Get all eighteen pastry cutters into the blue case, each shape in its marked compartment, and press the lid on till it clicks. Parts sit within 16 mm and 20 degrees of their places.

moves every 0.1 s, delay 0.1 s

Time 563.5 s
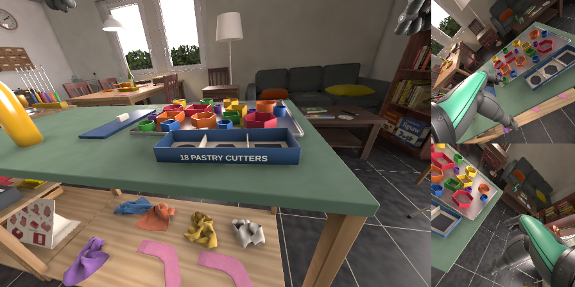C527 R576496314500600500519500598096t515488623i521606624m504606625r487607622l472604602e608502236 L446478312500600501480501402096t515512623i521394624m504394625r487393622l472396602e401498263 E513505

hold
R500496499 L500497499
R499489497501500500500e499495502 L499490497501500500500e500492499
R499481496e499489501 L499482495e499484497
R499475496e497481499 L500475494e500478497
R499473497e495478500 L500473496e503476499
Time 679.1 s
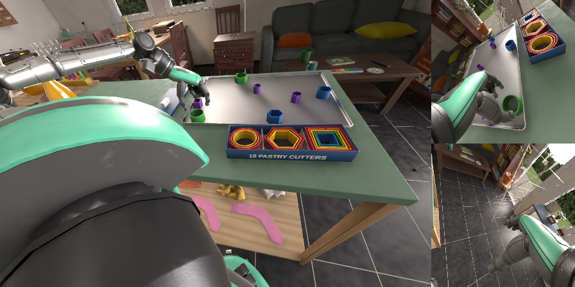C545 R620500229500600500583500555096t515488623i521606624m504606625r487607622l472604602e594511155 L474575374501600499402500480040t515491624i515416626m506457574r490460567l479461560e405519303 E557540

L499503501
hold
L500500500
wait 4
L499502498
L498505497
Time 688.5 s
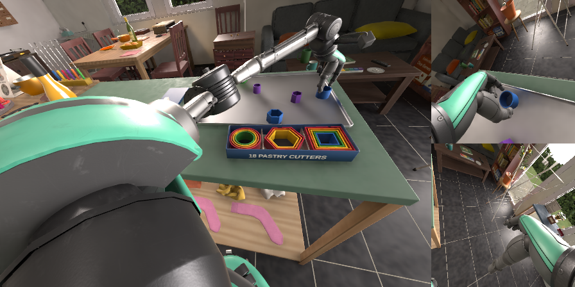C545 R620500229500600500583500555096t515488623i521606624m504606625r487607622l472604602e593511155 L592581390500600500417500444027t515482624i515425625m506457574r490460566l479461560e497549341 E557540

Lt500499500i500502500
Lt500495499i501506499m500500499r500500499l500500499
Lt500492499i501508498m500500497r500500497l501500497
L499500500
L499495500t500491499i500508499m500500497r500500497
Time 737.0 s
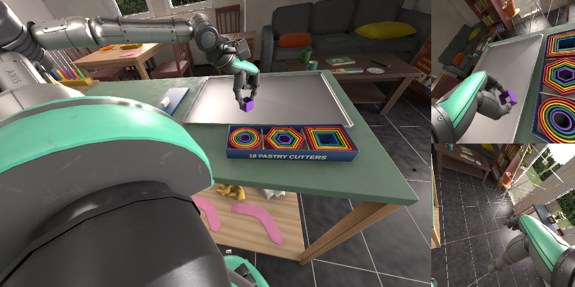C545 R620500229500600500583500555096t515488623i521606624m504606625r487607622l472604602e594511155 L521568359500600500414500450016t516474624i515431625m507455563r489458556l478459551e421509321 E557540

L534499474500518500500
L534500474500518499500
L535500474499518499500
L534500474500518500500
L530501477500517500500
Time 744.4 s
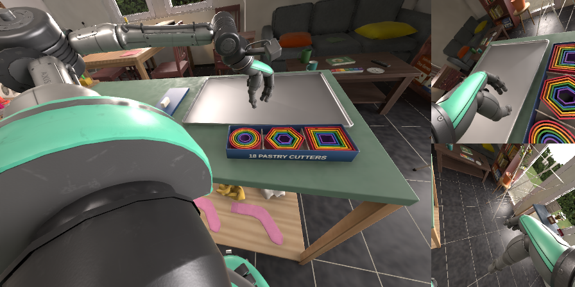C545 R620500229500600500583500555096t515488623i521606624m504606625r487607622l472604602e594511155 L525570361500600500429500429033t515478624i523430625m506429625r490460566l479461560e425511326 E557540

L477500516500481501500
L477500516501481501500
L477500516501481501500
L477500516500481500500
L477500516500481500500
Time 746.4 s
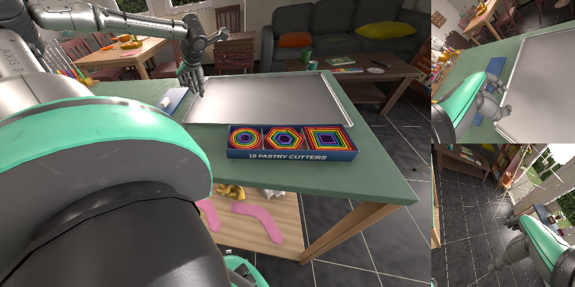C545 R620500229500600500583500555096t515488623i521606624m504606625r487607622l472604602e594511155 L474570392501600500560500420034t515478624i523429625m506429625r490460566l479461560e425499318 E557540

L474501511500481501500
L474501511500481501500
L474501511500481501500e506500506
L474500511500481500500e506501506
L473500510500481500500e505503507
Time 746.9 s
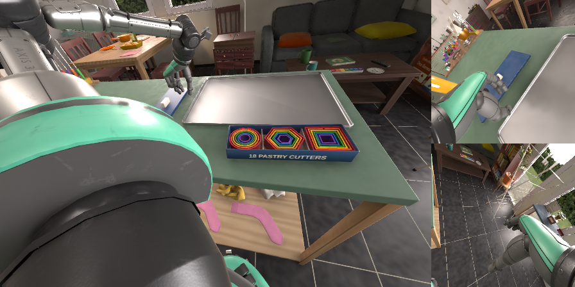C545 R620500229500600500583500555096t515488623i521606624m504606625r487607622l472604602e594511155 L460571398500600500584500446034t515478624i523429625m506429625r490460566l479461560e428500321 E557540

L471501511499481500500e504505507
L466502513500481501500
L461504514500482501500
L460508513500486501500
L464511512500492500500
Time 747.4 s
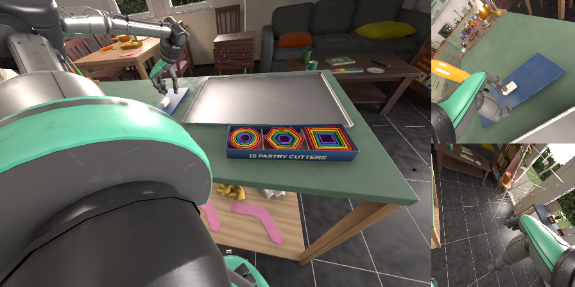C545 R620500229500600500583500555096t515488623i521606624m504606625r487607622l472604602e594511155 L441572405500600500597500475034t515478624i523429625m506429625r490460566l479461560e429504325 E557540

L476512508500496500500
L489510503
L497507501
hold
hold
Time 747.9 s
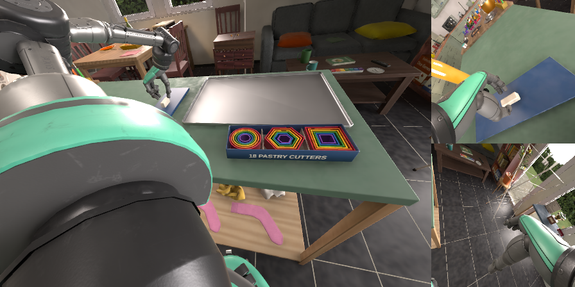C545 R620500229500600500583500555096t515488623i521606624m504606625r487607622l472604602e593511155 L434577407500600500598500479034t515478624i523429625m506429625r490460566l479461560e428506326 E557540

hold
L499500500
hold
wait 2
L501504500500501500500
L501509500500502500500t500498500i500501500m500502500
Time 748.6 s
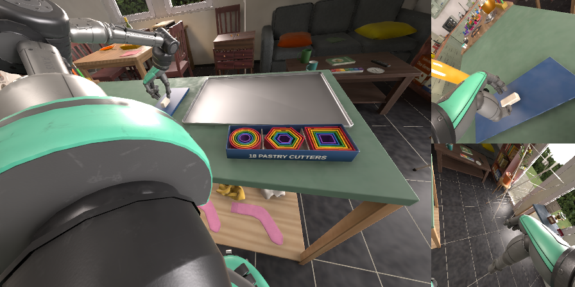C545 R620500229500600500583500555096t515488623i521606624m504606625r487607622l472604602e594511155 L434578408500600500598500478034t515478624i523429625m506429625r490460566l479461560e428506326 E557540

L501512500t500496500i500504500m500505500
L500512500
L500510500i500504500m500505500
L500507500t500497500i500504500m500505500
Lm500505500
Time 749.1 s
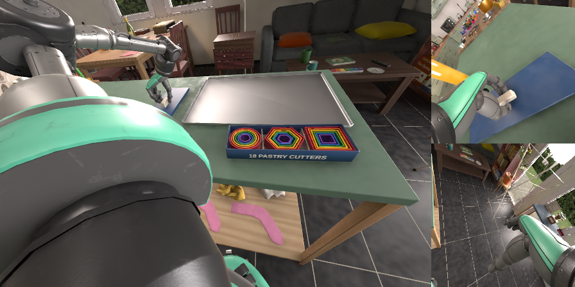C545 R620500229500600500583500555096t515488623i521606624m504606625r487607622l472604602e594511155 L434583408500600500597500477024t515474624i523434625m506435625r490460566l479461560e429508327 E557540

Lt500497500i500504500m500505500
Lt500497500i500504500m500505500
Li500504500m500505500
Lt500502501i500504501m501500500
Li500504500
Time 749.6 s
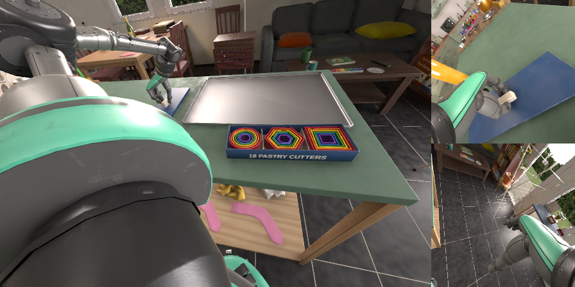C545 R620500229500600500583500555096t515488623i521606624m504606625r487607622l472604602e594511155 L434583408500600500597500477017t515472624i523440625m506440626r490460566l479461560e428508327 E557540

Lt500501500i500505500m500499499
Lt500495499i500502499m500503499
Lt501488497i500503498m499505498r500500498l500500498
Lt501483496i499505498m499507498r500500497l501500497
Lt501484496i499507498m499507498
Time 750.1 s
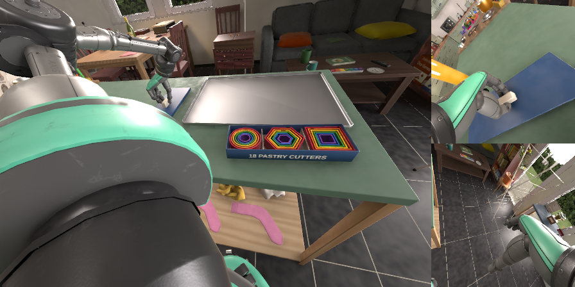C545 R620500229500600500583500555096t515488623i521606624m504606625r487607622l472604602e594511155 L434583408500600500597500477015t515471624i524441625m506441625r490460565l478461558e429508327 E557540

Lm500507497r500500497l501499497
Lr500500497
Ll501500498
Li498507497r500500497l500500498
L500499500
L500494500r500499497l500500498
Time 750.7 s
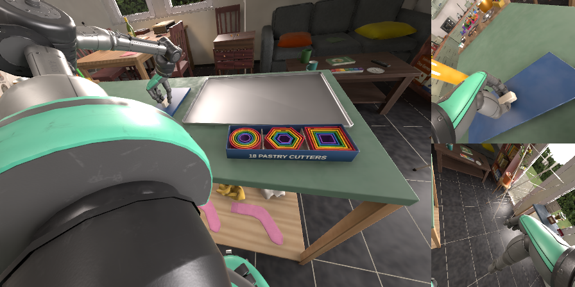C545 R620500229500600500583500555096t515488623i521606624m504606625r487607622l472604602e594511155 L434583408500600500597500477014t515471624i523442625m507442625r490460560l479460554e429508327 E557540

L500487500
L500474499t502485496r500499498l500499498
L503465497500501500500
L518470487500503500500
L536482476500506500500i499507498r500499499l500499499
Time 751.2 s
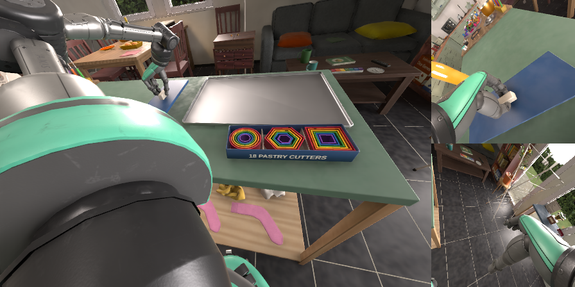C545 R620500229500600500583500555096t515488623i521606624m504606625r487607622l472604602e594511155 L438571405500600500597500475014t515471624i523442625m507442625r490459557l478459552e428503323 E557540

L545492471500511500500
L546497471500516500500e499487488
L546499473500518499500r499499499e500489491
L545500475500519499500
L544500476500520499500
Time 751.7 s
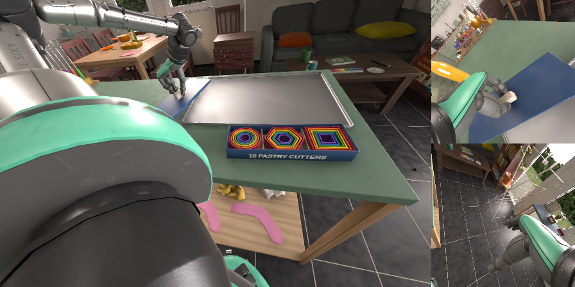C545 R620500230500600500583500555096t515488623i521606624m504606625r487607622l472604602e594511155 L461569391500600501587501450014t515471624i523442626m507442625r490458556l478458551e427497318 E557540

L544500476499520500500
L544499477499519500500
L544499477500519499500
L544500476500519499500
L543499476500519499500
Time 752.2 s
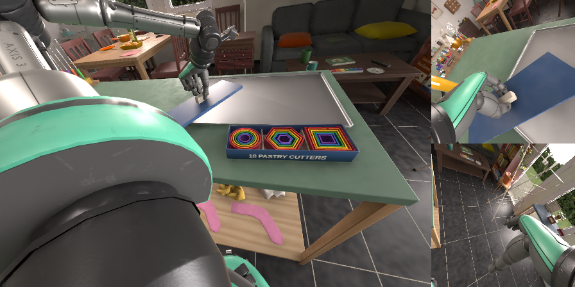C545 R620500230500600500583500555096t515488623i521606624m504606625r487607622l472604602e594511155 L485569378499600501563501423014t515471624i523442626m507442625r490457556l478458551e429498320 E557540

L543499475499519499500e508503509
L542500474499519499500
L541500473500519499500
L540499473500519499500
L539499471500519499500
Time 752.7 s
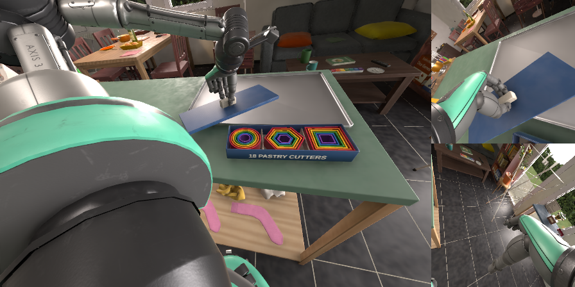C545 R620500229500600500583500555096t515488623i521606624m504606625r487607622l472604602e594511155 L508569364500600500532501405014t515471624i523442626m507442625r490457556l478458551e434501326 E557540

L538499470500519499500e516500510
L537499468500519499500e519496508
L536499466500519500500e521492506
L535500462499518500500e524488503
L534500460499517499500e528484500
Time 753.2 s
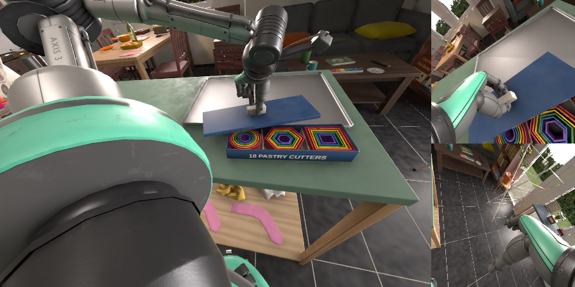C545 R620500229500600500583500555096t515488623i521606624m504606625r487607622l472604602e594511155 L527569346499600501498501400014t515471624i523442626m507442625r490457556l478458551e445497330 E557540

L530501461500512499500e530482498
L524503466500507499500
L516506476
L509505487499501499500
L503503495
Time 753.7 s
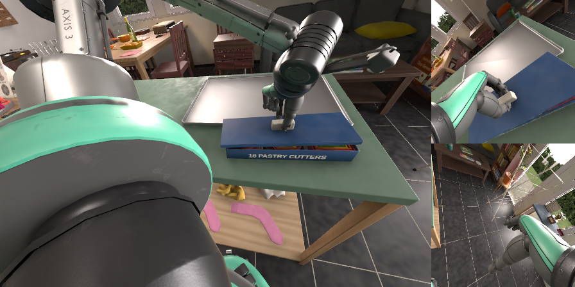C545 R620500229500600500583500555096t515488623i521606624m504606625r487607622l472604602e593511155 L538572331500600501485501401014t515471624i523442626m507442625r490457556l478458551e458490329 E557540

L500501498
hold
L500500500
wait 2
L500500500
hold
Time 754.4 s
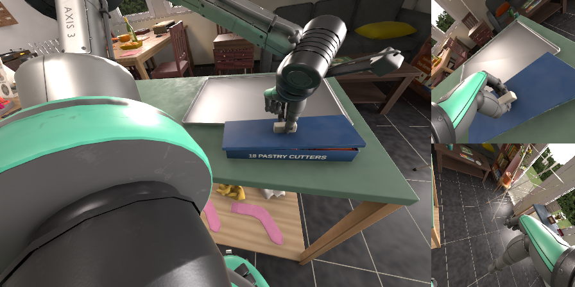C545 R620500229500600500583500555096t515488623i521606624m504606625r487607622l472604602e594511155 L539572330500600500485500401014t515471624i523442626m507442625r490457556l478458551e459490329 E557540

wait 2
L500500500500501500500
L501501500501502500500
L502502500501503500500
Lt500485496m499507497
L501501500500502500500
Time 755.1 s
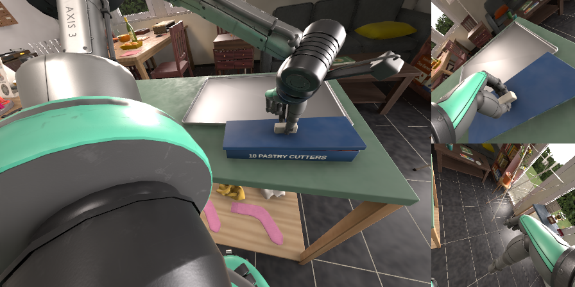C545 R620500229500600500583500555096t515488623i521606624m504606625r487607622l472604602e594511155 L539573330500600501482501402014t515471624i523442626m507442625r490457556l478458551e460490329 E557540

L500502500
L500503500
L500504500
L500505500
L500505500
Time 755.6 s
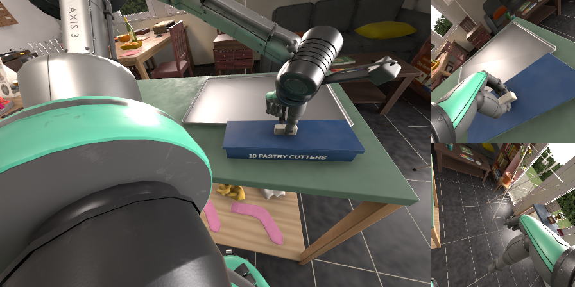C545 R620500229500600500583500555096t515488623i521606624m504606625r487607622l472604602e594511155 L539575330500600501480501402014t515471624i523442625m506442625r490457556l478458551e460490329 E557540

L499506500
L500499500
L500499500
hold
hold
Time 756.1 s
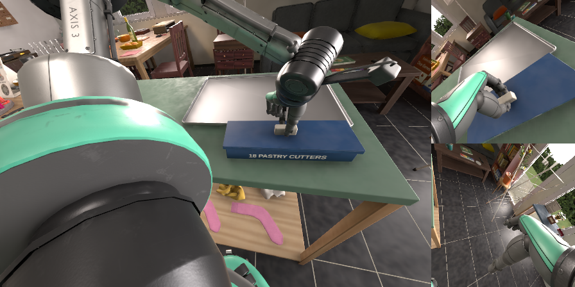C545 R620500229500600500583500555096t515488623i521606624m504606625r487607622l472604602e593511155 L539575330500600501480501402014t514471624i523442625m506442625r490457556l478458551e460490329 E557540

hold
hold
L499499500
L499497500
L500495500
L499495499501499498500
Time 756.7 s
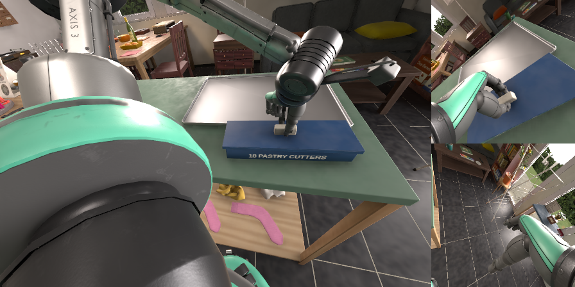C545 R620500229500600500583500555096t515488623i521606624m504606625r487607622l472604602e594511155 L539574330500600501480501402014t514471624i523442625m506442625r490457556l478458551e460490329 E557540

L498497499501497497500
L498500499500497498500
L499503499
L500504500
L500505500
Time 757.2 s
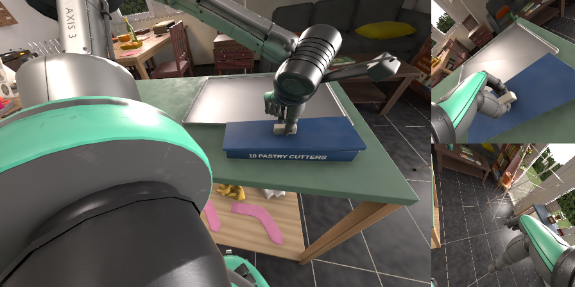C545 R620500229500600500583500555096t515488623i521606624m504606625r487607622l472604602e594511155 L539574330503600501484502401014t514471624i523442625m506442625r490457556l478458551e459490329 E557540

L500505500
L499505500
L499504500
hold
L500503499t502486496
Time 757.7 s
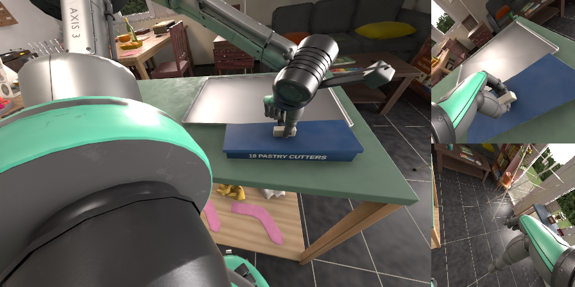C545 R620500229500600500583500555096t515488623i521606624m504606625r487607622l472604602e594511155 L539576330503600502483502401014t514471624i523442626m506442625r490457556l478458551e460491330 E557540

L500500500
hold
hold
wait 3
L500501499
L500504499
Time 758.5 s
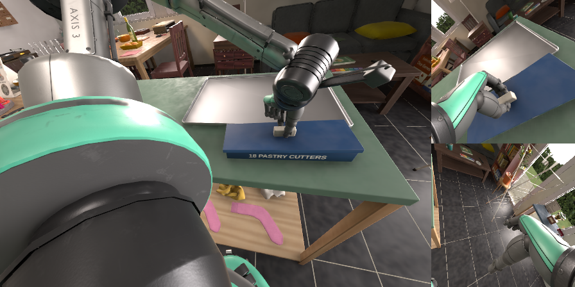C545 R620500229500600500583500555096t515488623i521606624m504606625r487607622l472604602e594511155 L539576330503600501484502401014t515471624i523442626m506441625r490457556l478458551e460491330 E557540

L500507500
L499509500
L500512500
L500513500
L500513500
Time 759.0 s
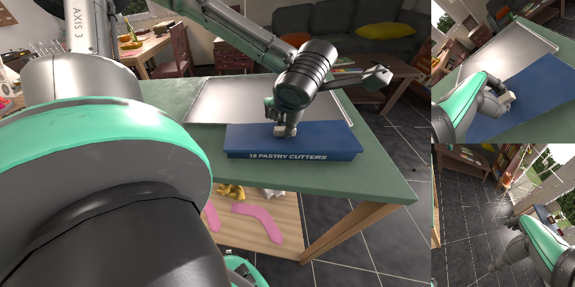C544 R620500229500600500583500555096t515488623i521606624m504606625r487607622l472604602e594511156 L539577331503600502483503401014t514471624i523442625m506442624r490457556l478458551e462491331 E557540

L499514500
L499515500
hold
hold
hold
L499516500
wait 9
L500511500
L499507500
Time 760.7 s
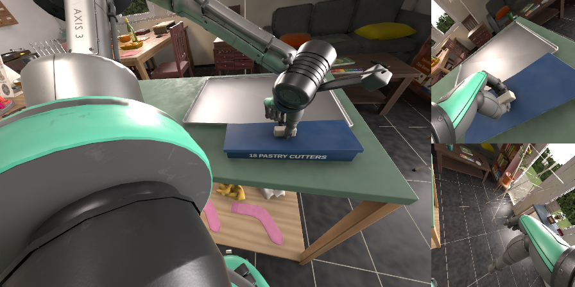C544 R620500229500600500583500555096t515488623i521606624m504606625r487607622l472604602e594511156 L540577331504600502483502401014t514470624i523442625m506441624r490457556l478458551e461491331 E557540

L499503500
L500499500
L500497500
L500497500
hold
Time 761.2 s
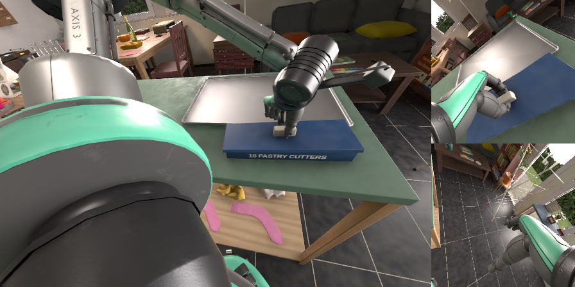C545 R620500229500600500583500555096t515488623i521606624m504606625r487607622l472604602e593511155 L539576330503600501484502401014t515471624i523442625m506442625r490457556l478458551e460491330 E557540

hold
hold
hold
L502499499501500501500
L503498499501500502500e507502503
L502499499500500502500e506506505
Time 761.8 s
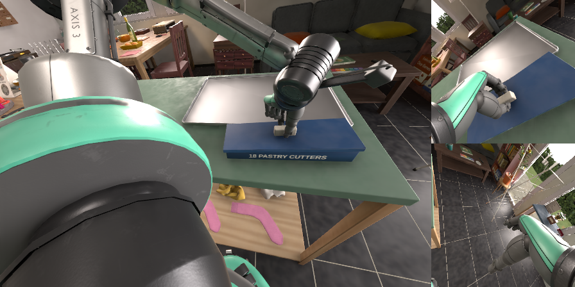C545 R620500229500600500583500555096t515488623i521606624m504606625r487607622l472604602e594511155 L540576330502600502483503401014t515471624i523442625m506442625r490457556l478458551e462491330 E557540

L501500500500499502500e504506505
L500502500
L500504500
L500505500
L500506500
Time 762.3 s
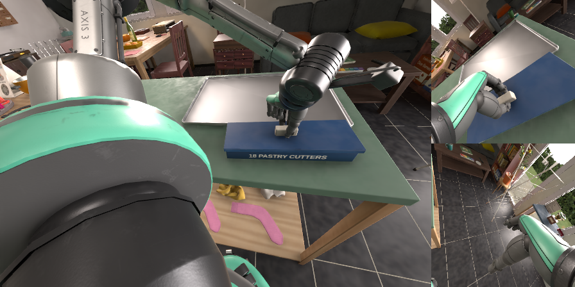C545 R620500229500600500583500555096t515488623i521606624m504606625r487607622l472604602e593511155 L540577330499600503484502401014t515471624i523442625m506441625r490457556l478458551e463492331 E557540

hold
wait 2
L499503500
L499506500
L500509500
L500511500
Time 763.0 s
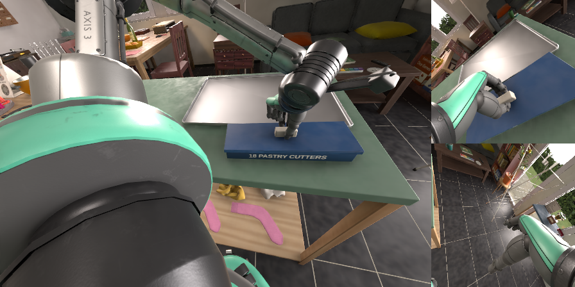C545 R620500229500600500583500555096t515488623i521606624m504606625r487607622l472604602e594511156 L540578330500600503484503401014t514471624i523442625m506442625r490457556l478458551e464492332 E557540

L499513500
L499514500
L499515500
L499516500
hold
L499517501
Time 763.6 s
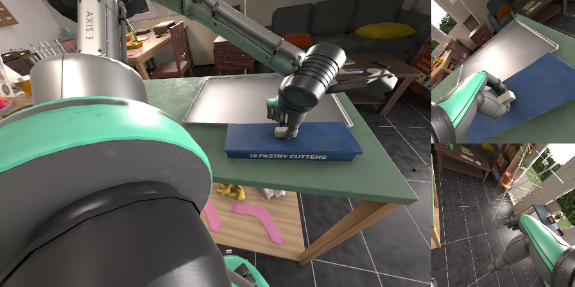C544 R620500229500600500583500555096t515488623i521606624m504606625r487607622l472604602e594511156 L541578331501600503484503401014t514470624i523442625m506441624r490457556l478458551e465493333 E557540

hold
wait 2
L499512500
L499508500
L499504500
L499501500
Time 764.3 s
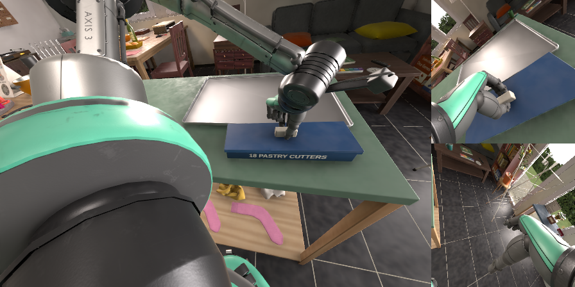C545 R620500229500600500583500555096t515488623i521606624m504606625r487607622l472604602e594511155 L540578330500600502484502401014t514471624i523442625m506442624r490457556l478458551e464493332 E557540

L500499499
L500498499
hold
L500499500
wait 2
Lt501493499i499504499m500504499
Lt500499500i500500501m500501500
Lt500501500i500499500m500499500
Lt500501500i500498500m500498500
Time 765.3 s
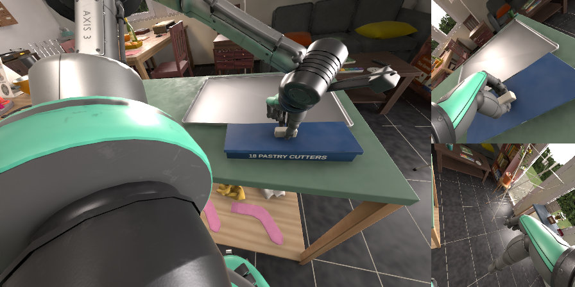C545 R620500229500600500583500555096t515488623i521606624m504606625r487607622l472604602e594511155 L540577330499600503484502401017t515472625i523440626m506440626r490457556l478458551e464492331 E557540

Lt500502499i500498499m500498499
Lt500502500i500497500m500497500
Lt500508500i500489500m500490500r500500503l501502502
Lt500512500i500484500m500485500r500501504l501503503
Lt501509500r500502507l501502505
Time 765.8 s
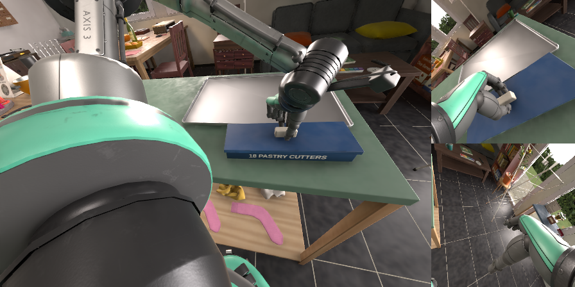C545 R620500229500600500583500555096t515488623i521606624m504606625r487607622l472604602e594511155 L540577330499600503484502401034t514479624i523430626m506431625r490458558l478460553e464492331 E557540

Lt501504500i500493499
Lr500500504
Lr500500502l500500502
Lr500500502
Ll500500502
L500499500r500500502
L500498500l501500502
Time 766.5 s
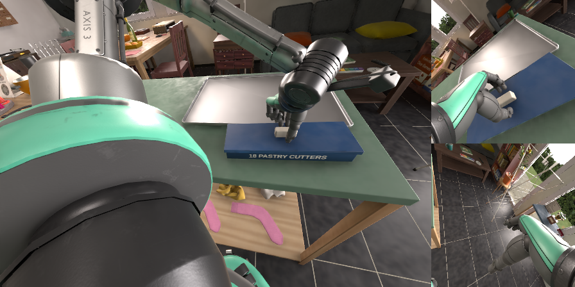C545 R620500229500600500583500555096t515488623i521606624m504606625r487607622l472604602e594511155 L540577330499600502484502401045t515483624i523423625m506424625r490459565l478461558e464492331 E557540

L499496499
L498492499
L498484498
L497475497499501500500
L495465496
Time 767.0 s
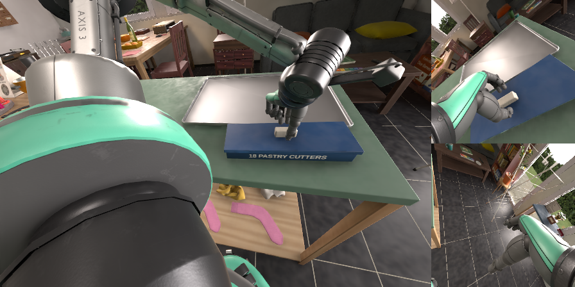C545 R620500229500600500583500555096t515488623i521606624m504606625r487607622l472604602e594511155 L539572330500600503484502401045t515483624i523423625m506424625r490459566l479461560e459492330 E557540

L494457495499500500500
L494456495498500500500
L495461496
L496470497
L498481498
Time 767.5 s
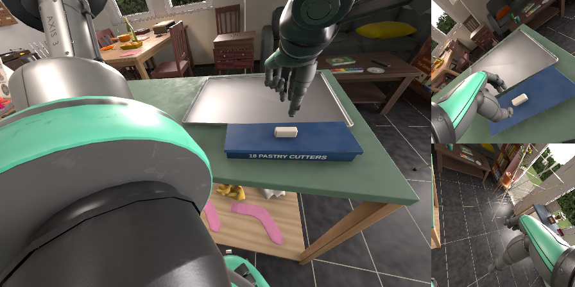C545 R620500229500600500583500555096t515488623i521606624m504606625r487607622l472604602e594511155 L537551327500600500484501401045t515483624i523423625m506424625r490459566l479461560e450490327 E557540

L499490499
L499496499
hold
L500500500
hold
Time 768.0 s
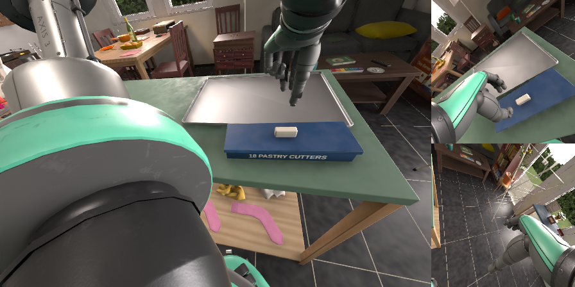C545 R620500229500600500583500555096t515488623i521606624m504606625r487607622l472604602e594511155 L536547327500600501484501401045t515483624i523423625m506423625r490459566l479461560e450490326 E557540

hold
hold
hold
hold
hold
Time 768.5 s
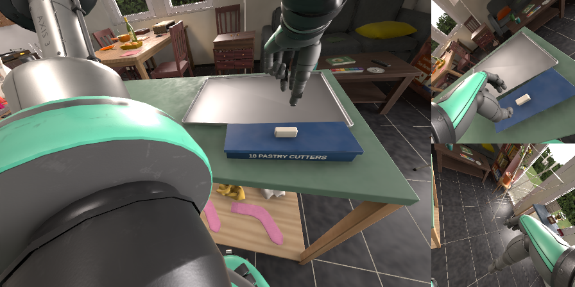C545 R620500229500600500583500555096t515488623i521606624m504606625r487607622l472604602e594511155 L536547327500600501484500401045t515483624i523423625m506423625r490459566l479461560e450490326 E557540

hold
hold
hold
hold
hold
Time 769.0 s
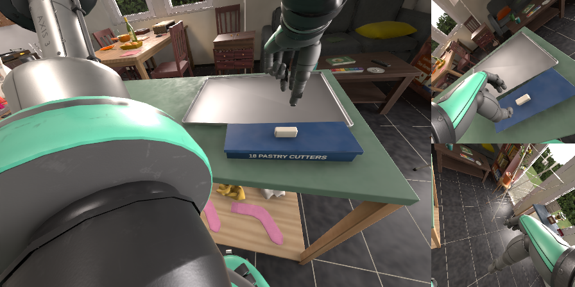C545 R620500229500600500583500555096t515488623i521606624m504606625r487607622l472604602e594511155 L536547327500600501484500401045t515483624i523423625m506423625r490459566l479461560e450490326 E557540

done
